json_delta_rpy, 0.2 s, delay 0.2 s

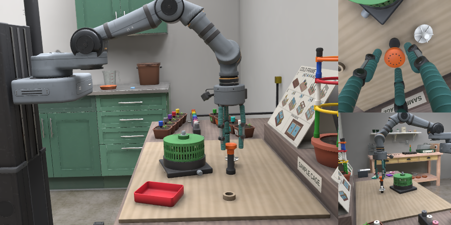R 665 -70 116, 1 0 -100, -17 99 0, 54. Base. Camera 514 -1223 439, -4 98 -18, 100 4 -4

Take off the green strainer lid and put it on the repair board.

{"arm": {"position": {"x": -30.1, "y": 11.6, "z": 17.9}, "rotation": {"roll": -0.3, "pitch": 0.0, "yaw": -7.4}}}
